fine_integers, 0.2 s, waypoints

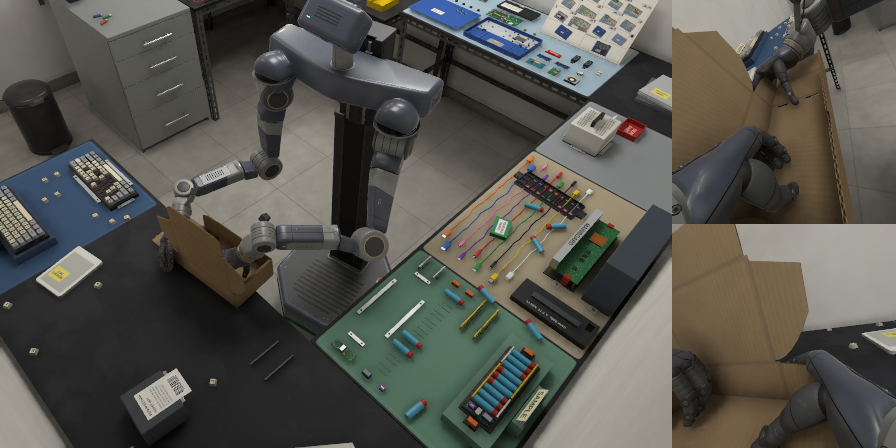R 555 -211 805, 31 78 -54, 94 -16 30, 96, tips 23 -17 121, 21 107 124, 4 105 125, -12 106 122, -28 103 103. L 511 -47 806, -3 5 -100, -40 92 6, 28, tips 15 -25 125, 21 -68 126, 4 -67 125, -12 -68 121, -27 -70 109. Base. Camera 1137 666 2075, -57 -34 -75, -54 84 3
55499,-21090,80539,-17443,-17353,-12341,9600,2342,-1667,12100,2101,10688,12370,407,10531,12530,-1236,10576,12167,-2775,10341,10275,51112,-4676,80625,6313,-30589,-860,2765,1542,-2489,12480,2096,-6772,12567,375,-6736,12537,-1250,-6808,12135,-2695,-6991,10887,0,0,0

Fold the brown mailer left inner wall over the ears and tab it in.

55483,-22498,81361,-17462,-17385,-12627,9530,1042,-967,12300,2028,10819,12259,407,10331,12530,-1236,10376,12167,-2786,10296,10245,51149,-4759,78946,6419,-30587,-868,2760,1542,-2618,12486,2091,-6701,12565,379,-6666,12553,-1244,-6688,12129,-2706,-6921,10890,3,-9,-6
